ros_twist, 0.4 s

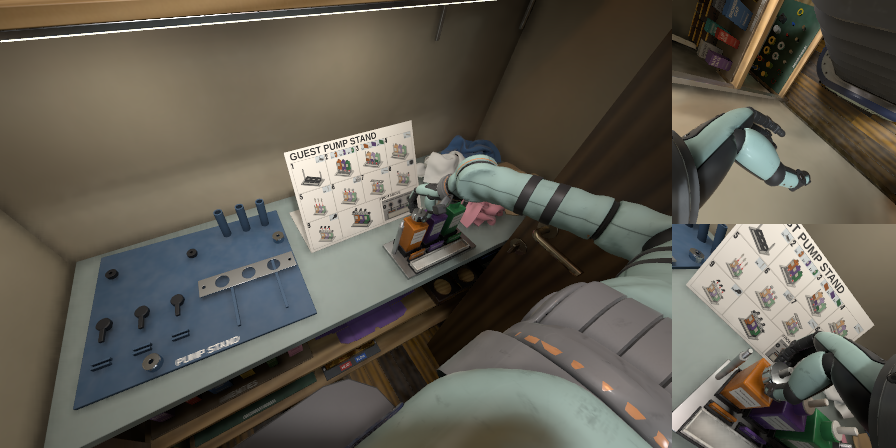R 380 -494 984, -1 1 -100, 100 -9 -1, 26, tips 13 19 104, 20 58 105, 5 59 105. L 23 326 611, -48 23 -85, -86 5 50, 39, tips 13 -4 104, 12 -75 105, 6 -36 62. Base. Head -31 46. Camera 74 -43 1483, 57 -36 -74, -52 -85 2

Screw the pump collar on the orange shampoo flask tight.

right_twist: {linear: {x: 0.001, y: -0.001, z: 0.001}, angular: {x: -0.01, y: 0.00, z: -1.98}}
right_gripper: {position: 0.012}
right_thumb: {thumb_x: 0.000, thumb_y: 0.000, thumb_z: 0.000}
right_index: {index_x: 0.000, index_y: 0.000, index_z: 0.000}
right_middle: {middle_x: 0.000, middle_y: 0.000, middle_z: 0.000}
left_twist: {linear: {x: 0.000, y: 0.000, z: 0.000}, angular: {x: 0.00, y: 0.00, z: 0.00}}
left_gripper: {position: 0.039}
left_thumb: {thumb_x: 0.000, thumb_y: 0.000, thumb_z: 0.000}
left_index: {index_x: 0.000, index_y: 0.000, index_z: 0.000}
left_middle: {middle_x: 0.000, middle_y: 0.000, middle_z: 0.000}
cmd_vel: {linear: {x: 0.000, y: 0.000}, angular: {z: 0.000}}
head: {pan: 0.00, tilt: 0.00}
